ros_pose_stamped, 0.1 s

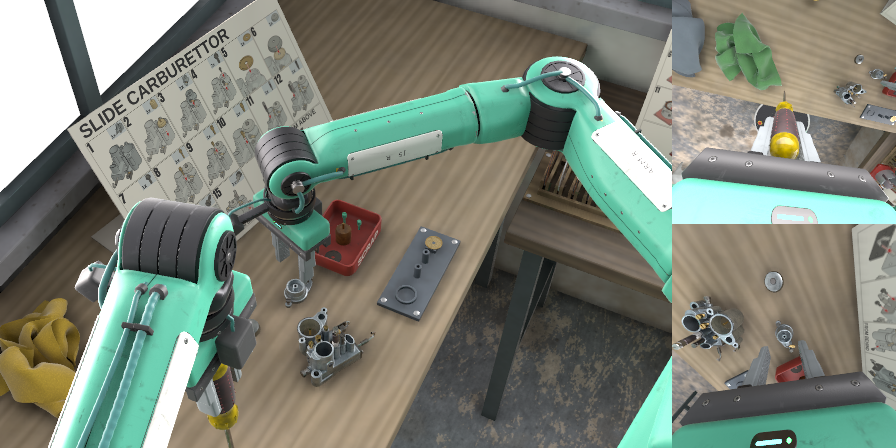R 656 -126 80, 0 0 -100, 99 -16 0, 42. L 483 180 333, -5 -1 -100, 24 -97 0, 31. Base. Camera 139 433 1053, 40 -51 -76, -79 -61 -1
right_pose: {position: {x: 0.6561, y: -0.1261, z: 0.0796}, orientation: {x: 0.762, y: 0.648, z: 0.001, w: 0.001}}
right_gripper: {position: 0.0420}
left_pose: {position: {x: 0.4830, y: 0.1804, z: 0.3329}, orientation: {x: 0.993, y: 0.119, z: -0.025, w: 0.002}}
left_gripper: {position: 0.0307}
base: {forward: 0.0000, left: 0.0000, turn_left: 0.000}

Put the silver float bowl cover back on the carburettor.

right_pose: {position: {x: 0.6572, y: -0.1259, z: 0.0525}, orientation: {x: 0.762, y: 0.648, z: 0.002, w: 0.003}}
left_pose: {position: {x: 0.4832, y: 0.1807, z: 0.3332}, orientation: {x: 0.993, y: 0.119, z: -0.026, w: 0.002}}
left_gripper: {position: 0.0000}
base: {forward: -0.0001, left: 0.0002, turn_left: 0.000}
